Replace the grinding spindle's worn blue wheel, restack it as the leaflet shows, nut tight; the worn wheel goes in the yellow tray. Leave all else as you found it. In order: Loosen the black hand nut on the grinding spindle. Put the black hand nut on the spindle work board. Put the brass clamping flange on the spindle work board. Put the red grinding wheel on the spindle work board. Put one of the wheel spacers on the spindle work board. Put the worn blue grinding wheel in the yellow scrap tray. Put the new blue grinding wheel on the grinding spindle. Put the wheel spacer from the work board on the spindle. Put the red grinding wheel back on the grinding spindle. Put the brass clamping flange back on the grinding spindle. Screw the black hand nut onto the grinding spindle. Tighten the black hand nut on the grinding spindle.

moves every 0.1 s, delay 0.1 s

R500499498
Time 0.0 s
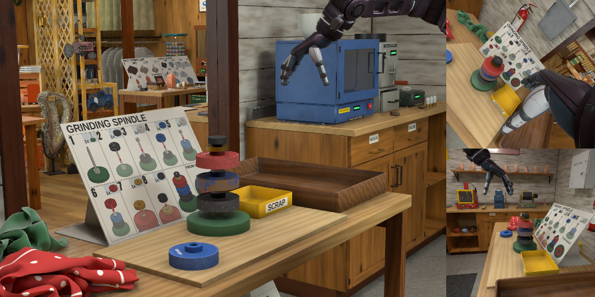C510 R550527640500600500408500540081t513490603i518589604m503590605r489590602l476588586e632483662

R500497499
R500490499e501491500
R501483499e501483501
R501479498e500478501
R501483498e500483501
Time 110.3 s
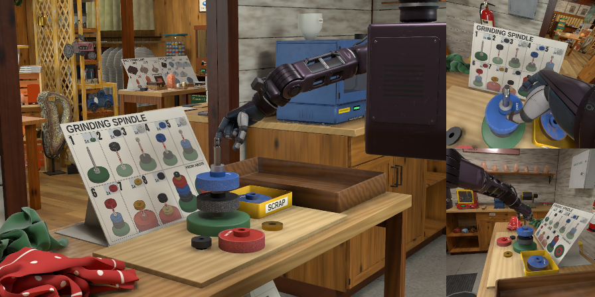C510 R505560638463586466433500574032t513509605i513570605m506536562r492535553l482533548e601511655

R525497468500494499500r500500501l500500501e518497499
R520519459500494499500
R515535455500495500500r500499501
R510544456500495500500
R506547459500495500500
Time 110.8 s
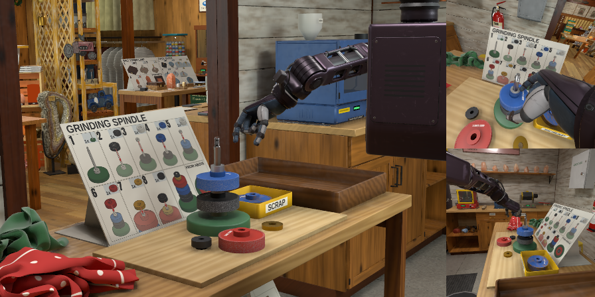C510 R516560624466587464427500568033t513508605i513570605m506536562r492534555l482533549e607511655

R501550463500495500500
R497551467500496500500e472531497
R495551471500496500500
R495544477500497500500
R496534482500497500500
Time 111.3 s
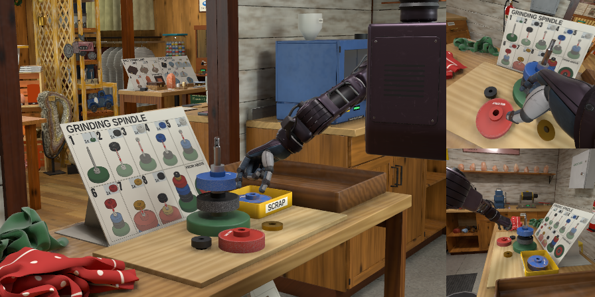C510 R517583608469587461422500563033t513508605i513570605m506536562r492534555l482533549e595525654

R497520489
R499509494
hold
R500500499
hold
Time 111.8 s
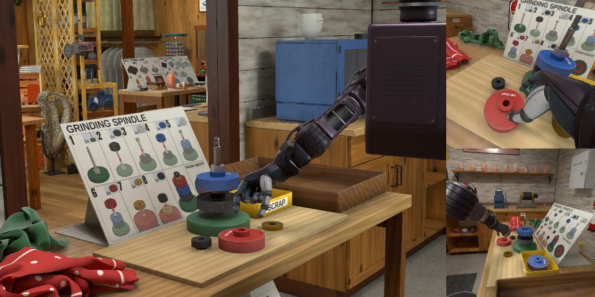C510 R515593603470587460420500561033t513508605i513570605m506536562r492534555l482533549e591532652

hold
hold
hold
R499500500
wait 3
R498505496i500499500
R495512493t500508499i501491499
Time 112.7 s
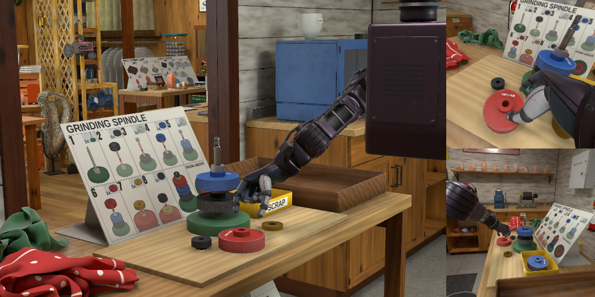C510 R515593603470587460420500561033t513508605i513570605m506536562r492534555l482533549e591532652

R493517490t500502500i500498500e487511495
R492518489t500513499i501487499m500500499r500500499
R493516490t499498500i499503501m499500501r499500500
R495513492i499504500
R497508495r500500501
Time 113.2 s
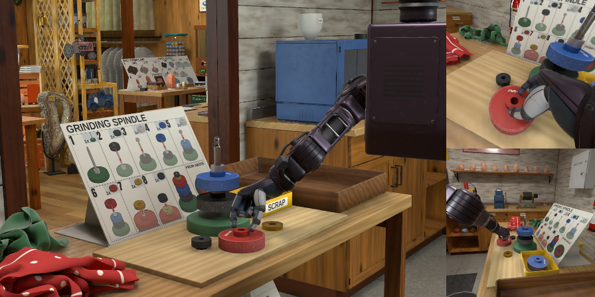C510 R512601599470587460420500561022t513515604i513564605m505536562r491534555l482533549e586537650

R499504497t500506500i500492500
R500502499t500513500i500488500
R500502499i500488500
Rt500511498i501490498m500500499r500500499
Rt501524492i503477492m501500498r500500498l501501498
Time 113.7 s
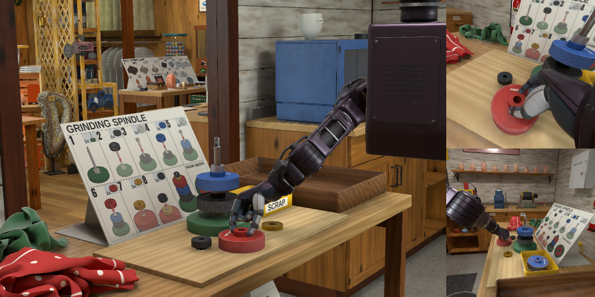C510 R512602599469587460420500561017t514519605i512559605m505536562r492534555l482533549e585539649

Rt503536483i506465482m501500497r500500497
Rt503537483m500500497
Rt504539482i507464482m500500497r500500498l500500498
R500498499t503539482m500500497r500500498
R500491499r500500498l500500498
R498478500t503536484i506466484m500500497r500500498l500501498
R495463500t503530488i505471488r500500498e498476507
R489452501500501500500t504534486i506468486m500500497r500500498l500501498e492469506
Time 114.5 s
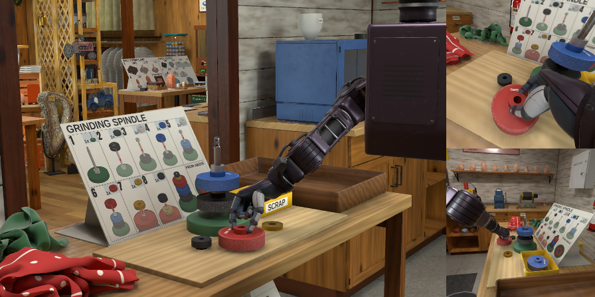C510 R511599599470587460421500561016t512519604i512559605m506536556r492534551l482534545e585538649

R480447503500503500500t505537483i507465483m500501498r500501498e486466504
R473445505500504500500t505539482i507464482e483465502
R471446506500504500500m500501499r500501499e482463500
R472445510500504500500r500501499e486463499
R475445513500504500500e491463500
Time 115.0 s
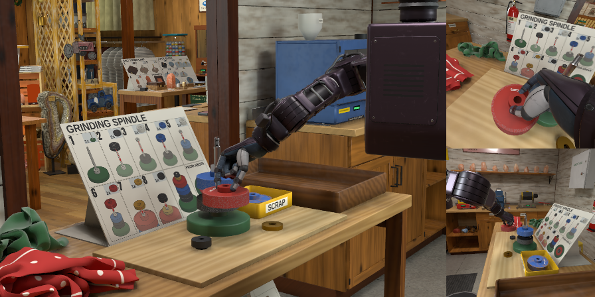C510 R502576601468587462423500564016t512520604i512559605m506537553r492535548l482535543e579522651

R478445519500504500500
R482447523500504500500
R485448529500504501500
R488449532501504501500e511470500
R498459537501504501500
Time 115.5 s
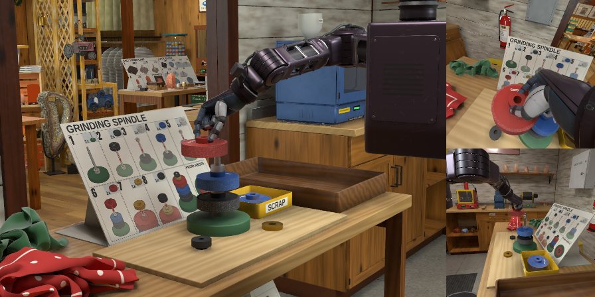C510 R491551611466587463428501569016t512520604i512559605m506537553r492535548l482535543e578506651

R511474542501505500500
R521491543500505500500
R525505538500504500500
R520514525
R512518513
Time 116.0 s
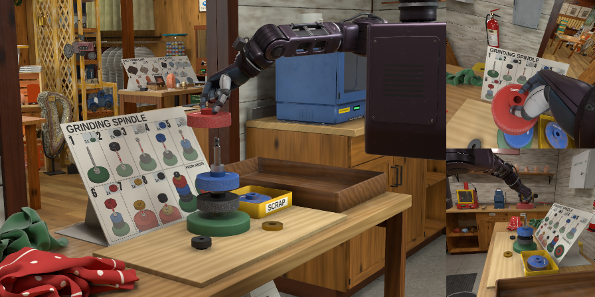C510 R496541630463586466433500574016t512520604i512559605m506537553r492535548l482535543e591502654

R505515503
hold
R501502499
hold
hold
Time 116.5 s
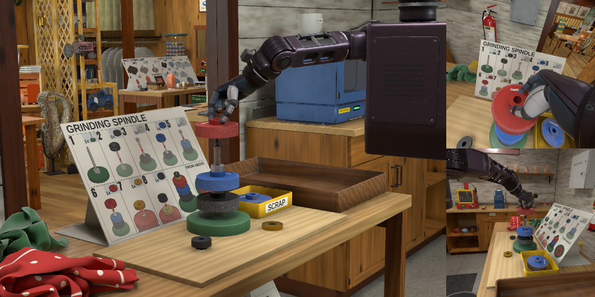C510 R499547634463587467433500574016t512520604i512559605m506537553r492535548l482535543e595506655

hold
hold
R500498497
hold
hold
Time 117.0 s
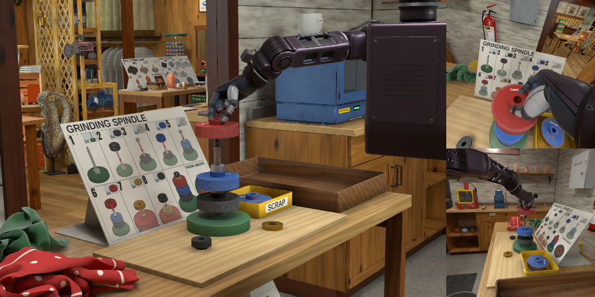C510 R499547634463587467433500574016t512520604i512559605m506537553r492535548l482535543e595506655

Rt506539482r499501499
hold
hold
R501499498
R501500497
R500502497
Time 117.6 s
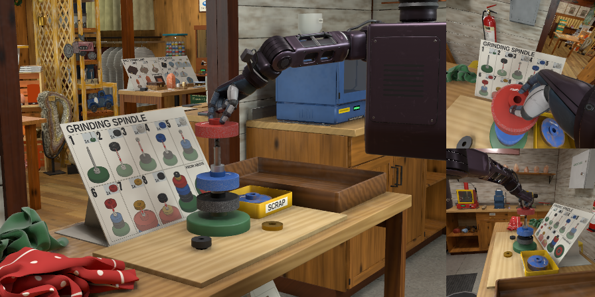C510 R499547634463587467433500574016t513520604i512559605m506537553r491536547l482535543e595506655

R500503498e500499500
R500504498e500499500
R501504498
R501504498
R501504499
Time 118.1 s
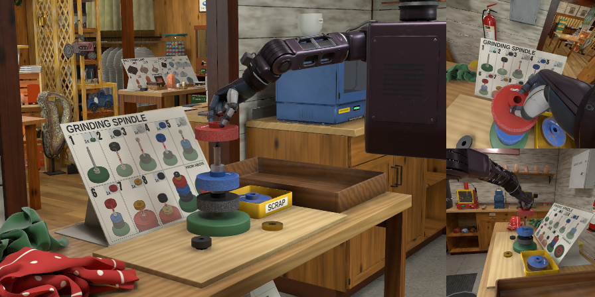C510 R499549633463587467433500574016t513520604i512559605m506537553r491536547l482535543e594506655

R500504499
R500504498
R500504498
R501504498
R501505499
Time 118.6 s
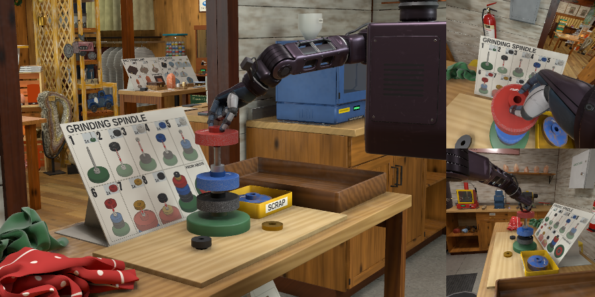C510 R499551633463587467433500574016t513520604i512559605m506537553r491536547l482535543e594507655

R501505499
R500504499
R500504498
R501503498
hold
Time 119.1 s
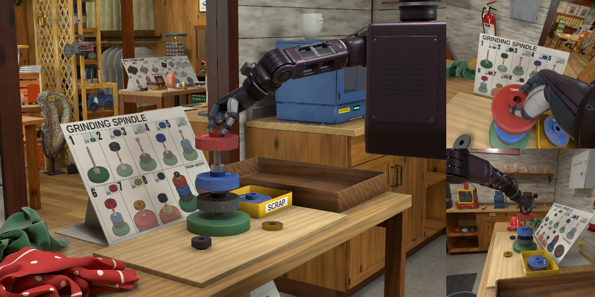C510 R499554633463587467433500574016t513520604i512559605m506537553r491536547l482535543e594509655

hold
hold
R500508498
R500517498
R500522498
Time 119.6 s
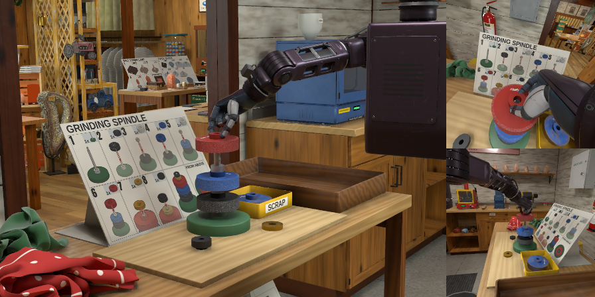C510 R499556633463587467433500574016t513520604i512559605m506537553r491536547l482535543e594509655

R500519498
R501514498
R501509498
R501504498
R500501498
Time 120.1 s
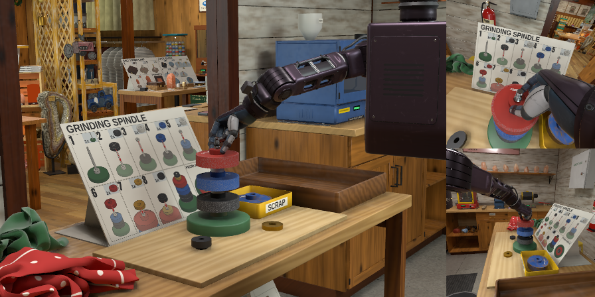C510 R499564634463587467433500574016t513520604i512559605m506537553r491536547l482535543e593514655

hold
hold
Rt503521494i503480494
R500499498t499500500i500499500
Rt500498500i500502500e499496501
R501497498t500496500i500504500
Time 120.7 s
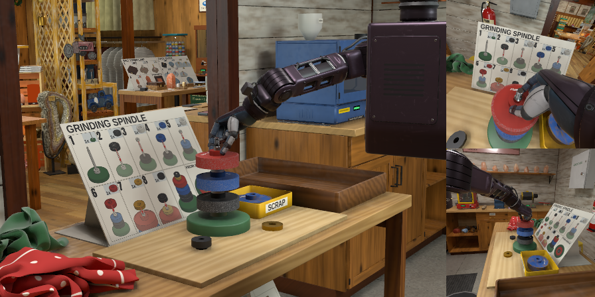C510 R499565634463587467433500574017t513519605i512560605m506537553r491536547l482535543e593514655

R503492500t500489500i500509500m500499502r500500501l500500501
R506487504t500480499i501520499m500500505r501497503l500499503
R512479508t500485500i501514500m500500505r500499504
R519477511500501500500t500493500i500506500m500500505r500499503l501498503
R532485514t500499500i500499500m500500505r500501504l501499503
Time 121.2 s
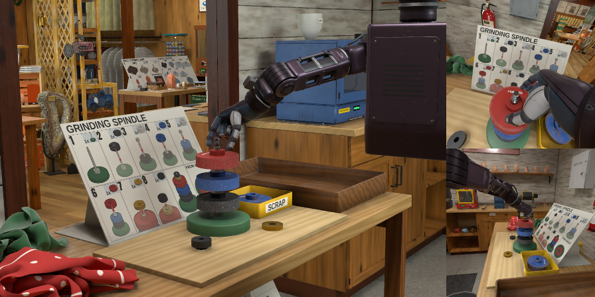C510 R501560635463587467433500574044t513502605i513578605m506537557r492534550l481534546e596511655

R542500514500502500500
R547518511500503500500
R545532505500503500500r500500502l500500502
R536544497500503499500
R527550491
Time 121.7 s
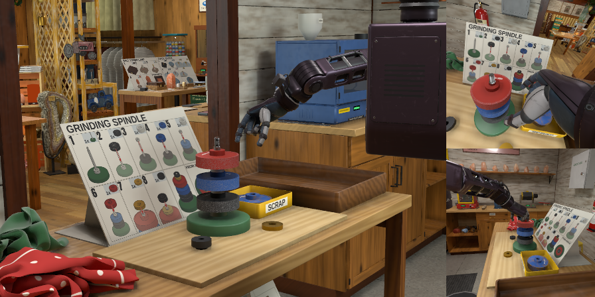C510 R519563641461586468436500577044t513500604i513577605m506537562r492535554l482533549e616514654

R522555487500502500500r500499501e506517497
R521555486500502500500
R520552486500503500500
R519548487
R515538490500502500500
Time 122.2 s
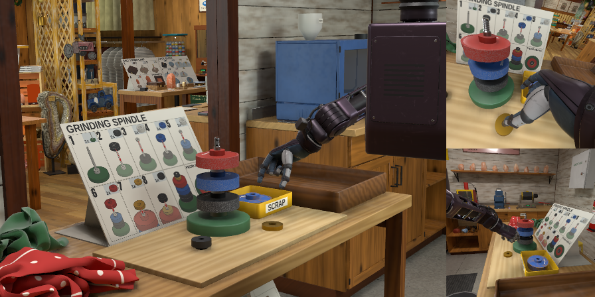C510 R531587637460587470439500579044t513500604i513577605m506537562r492534556l482533550e620522653

R510526493
R505514496
hold
hold
hold
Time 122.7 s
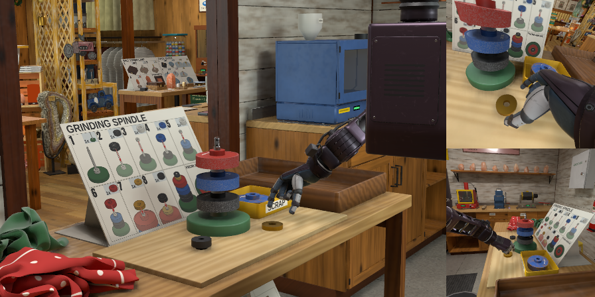C510 R535599634460586470440500580044t513500604i513577605m506537562r492534556l482533550e620528652

hold
hold
hold
R499500500
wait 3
R495509496i500499500
R490518493t500505501i500494501r500500499l500500499
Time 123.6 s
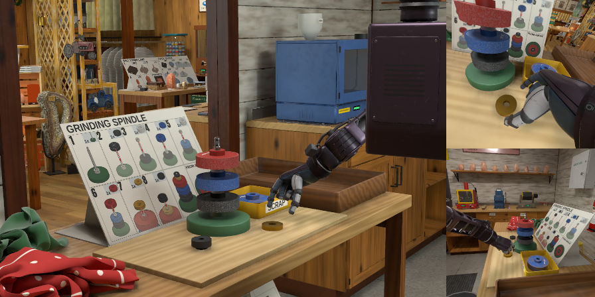C510 R535599634460587470440500580044t513500604i513577605m506537562r492534556l482533550e620528652

R487524491t500503500i500498500r499500500l501500500e477515501
R488521492t500505500i500495500r500500499
R492514494t500509500i500491500m500500498r500500498l500500498
R497507497t500501500i500498500m500499500r501500500l499500500
R500502499t500506500i500493500m500499499r500500499l500500499
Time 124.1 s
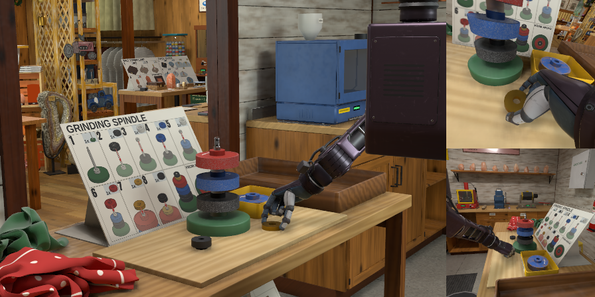C510 R530608631460586470440500580032t513508605i513568606m506537561r492534554l482533549e611533652

R500501499t500502500i500500499m500500502r500500501l500500501
R500501499
Rt499503500i500501500
Rr500500501
Rt499504499
hold
Rt499500500
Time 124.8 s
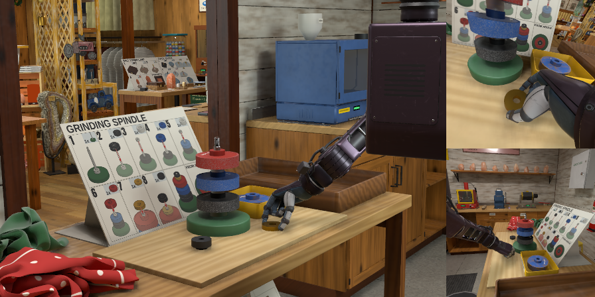C510 R531609631460586470440500580030t514510605i513569605m506537563r492534555l482533550e611534652

Rt499505500i500494500m500500499r500500499
Rt500511499i501488499m500500497r500500498l501500498
Rt500516498i501484498r500500497
Rm500500497
Rt500517497i501484497m500500497r500500498l501500498
Rr500500498
Rm500500497r500500498l500500498
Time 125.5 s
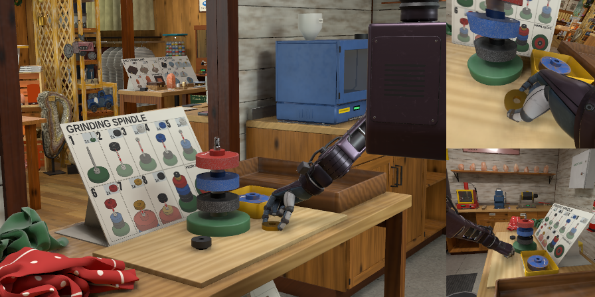C510 R531608631460586470440500580027t513512605i512566605m506537558r492534552l483533547e611534652

hold
R500500499m500500497r500500498l500500498
R500494499
R500484499
R499467500m500501498r500501498l500501499
R499454502
